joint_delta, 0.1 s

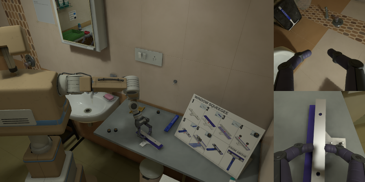R joints 55 81 -106 86 -68 -22 -33, 71 -665 29, -42 -37 -83, -69 72 2, 18, tips 0 -18 129, 0 16 130. L joints 19 46 -37 139 7 -85 -103, 452 286 271, 86 9 -51, 42 46 78, 35, tips 0 26 146, 0 -25 146. Torso joints 607. Base. Camera -891 -566 1076, 82 -3 -57, -4 -100 -1

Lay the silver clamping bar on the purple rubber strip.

R501498501491500511495485t500511494i500482490 L500500500500500500500499t500500500i500500500 B500500500
